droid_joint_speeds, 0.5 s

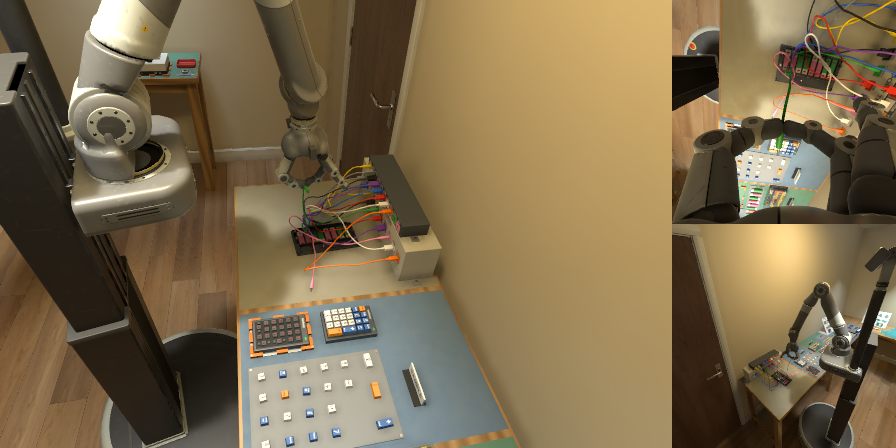R joints 2 25 12 134 -22 23 18, 438 60 1075, 3 0 -100, 100 1 3, 0, tips 0 -13 158, 30 98 175, 0 8 159, -30 102 174. Torso joints 984. Base. Camera 150 -727 1716, 33 66 -68, 92 -39 7

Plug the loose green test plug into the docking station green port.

[0.38, 0.46, 0.28, -0.43, -0.51, 0.10, -1.24, 1.00, 0.000, 0.000, 0.000, 0.000, 0.000, 0.000, 0.000, 0.000, 0.000, 0.000, 0.000, 0.000, 0.000, 0.000, 0.000, 0.000]
